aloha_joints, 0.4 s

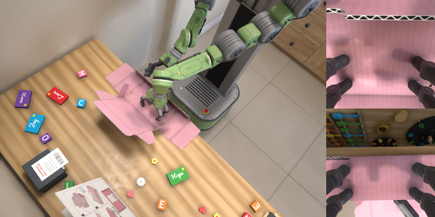R joints -23 -34 59 74 -5 -62 -45, 563 -68 45, 77 1 -64, -1 100 0, 81, tips 19 -48 147, 18 50 148, -18 48 146, -18 -48 147. L joints -16 47 21 17 30 -99 -44, 667 29 18, 6 -2 -100, 0 100 -2, 81, tips 19 48 146, 18 -49 147, -18 -48 146, -18 48 147. Torso joints 703. Base. Camera 1129 354 1140, -40 -23 -89, -70 70 13
[-0.280, 0.827, 0.367, 0.303, 0.523, -1.719, -0.763, 0.64, 0.019, 0.048, 0.146, 0.018, -0.049, 0.147, -0.018, -0.048, 0.146, -0.018, 0.048, 0.147, -0.410, -0.594, 1.036, 1.287, -0.084, -1.086, -0.782, 0.65, 0.019, -0.048, 0.147, 0.018, 0.050, 0.148, -0.018, 0.048, 0.146, -0.018, -0.048, 0.147, 0.703, 0.000, 0.000, 0.000]

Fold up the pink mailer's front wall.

[-0.286, 0.824, 0.320, 0.306, 0.487, -1.671, -0.772, 0.63, 0.019, 0.047, 0.147, 0.018, -0.048, 0.149, -0.018, -0.048, 0.146, -0.018, 0.048, 0.146, -0.332, -0.748, 1.078, 1.381, 0.036, -1.139, -0.882, 0.63, 0.019, -0.048, 0.147, 0.018, 0.048, 0.147, -0.018, 0.048, 0.147, -0.018, -0.048, 0.146, 0.702, 0.000, 0.000, 0.000]
